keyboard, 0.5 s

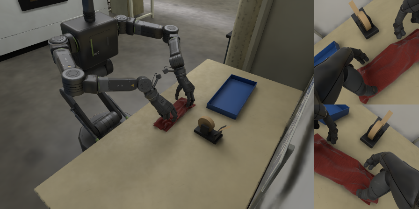R 53 749 799, 9 98 15, 85 1 -52, 62, tips 15 8 125, 24 85 125, 6 85 125, -10 40 66, -21 39 59. L 146 750 919, -12 99 -12, -68 1 73, 70, tips 15 -4 125, 24 -90 125, 7 -89 125, -10 -40 66, -21 -39 59. Base. Camera 1592, 0 64 76, 100 0 0

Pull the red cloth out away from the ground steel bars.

R> d1 f25 x4 thumb 0 3 0 index 0 -3 0 middle 0 -3 0 L> f25 x3 thumb 0 -1 0 index 0 4 0 middle 0 3 -1
